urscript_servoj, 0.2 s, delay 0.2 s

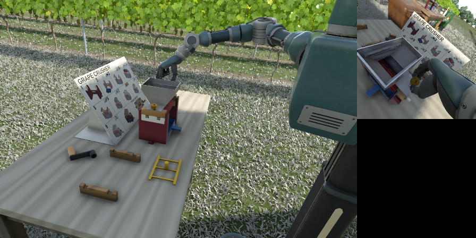R joints 100 53 -113 85 115 -40 -14, 620 -196 981, -8 14 -99, 81 58 1, 20, tips 15 28 124, 24 63 125, 6 64 125, -10 43 55, -22 42 51. Torso joints 716. Base. Camera 145 640 1325, 38 -79 -48, -88 -47 8
servoj([1.7500, 0.9309, -1.9744, 1.4779, 2.0143, -0.6955, -0.2360])
rq_move(201)
set_thumb([0.015, 0.028, 0.124])
set_index([0.024, 0.063, 0.125])
set_middle([0.006, 0.064, 0.125])
set_ring([-0.010, 0.043, 0.055])
set_little([-0.022, 0.042, 0.051])
set_torso([0.716])
set_base([0.000, 0.000, 0.0000])

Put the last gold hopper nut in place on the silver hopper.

servoj([1.7401, 0.9306, -1.9805, 1.4809, 2.0011, -0.6901, -0.2302])
rq_move(240)
set_thumb([0.016, 0.041, 0.120])
set_index([0.022, 0.057, 0.123])
set_middle([0.006, 0.057, 0.123])
set_ring([-0.010, 0.043, 0.056])
set_base([0.000, 0.000, 0.0003])
